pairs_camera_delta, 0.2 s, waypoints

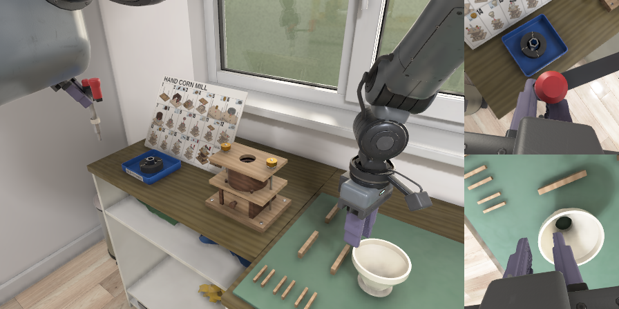R 234 147 613, 3 87 49, 76 -33 56, 28. L -428 -158 975, 59 67 45, 12 48 -87, 15. Base. Camera 1366, -3 -87 -49

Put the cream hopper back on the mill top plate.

R: position x=+17 y=+22 z=-23 rotation rx=-0.3 ry=-7.4 rz=-4.1 | L: position x=+0 y=-1 z=+0 rotation rx=-0.1 ry=+0.1 rz=-0.1 grip=-15 | base forward=+0 left=+0 turn_left=+0.0
